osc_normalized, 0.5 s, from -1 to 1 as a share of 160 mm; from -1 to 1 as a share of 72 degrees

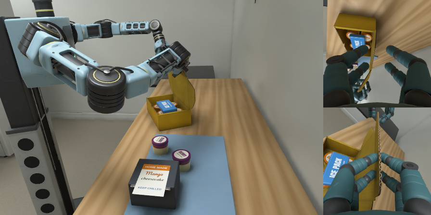R 543 -50 263, 28 88 -40, 79 2 61, 0, tips 19 -5 130, 19 9 131, -19 5 130, -19 -8 131. L 559 211 232, 10 -55 -83, 98 18 0, 30, tips 19 23 131, 19 -23 132, -19 -23 131, -19 23 131. Base. Camera 258 -965 474, 20 90 -38, 97 -24 -6

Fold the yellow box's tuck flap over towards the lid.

[-0.086, 0.000, -0.148, 0.019, -0.484, 0.000, 1.00, 0.000, 0.000, 0.000, 0.000, 0.000, 0.000, 0.000, 0.000, 0.000, 0.000, 0.000, 0.000, 0.000, 0.000, 0.000, 0.000, 0.000, 0.000, 0.46, 0.000, 0.000, 0.000, 0.000, 0.000, 0.000, 0.000, 0.000, 0.000, 0.000, 0.000, 0.000, 0.000, 0.000, 0.000]
